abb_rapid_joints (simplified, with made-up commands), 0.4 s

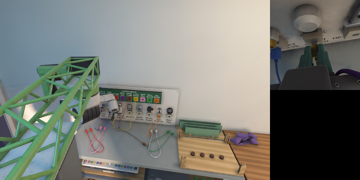R joints -42 71 102 102 -28 -58 -66, 901 -119 118, 69 -15 -70, -20 -98 0, 15. Torso joints 538. Base. Camera -387 -212 930, 91 -4 -42, -4 -100 0
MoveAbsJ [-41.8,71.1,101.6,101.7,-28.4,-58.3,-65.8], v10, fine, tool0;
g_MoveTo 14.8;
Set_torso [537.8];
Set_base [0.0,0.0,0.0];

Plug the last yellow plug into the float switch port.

MoveAbsJ [-40.5,71.1,100.9,98.8,-29.1,-56.8,-64.7], v30, fine, tool0;
g_MoveTo 0.0;
Set_base [-0.2,0.1,0.0];
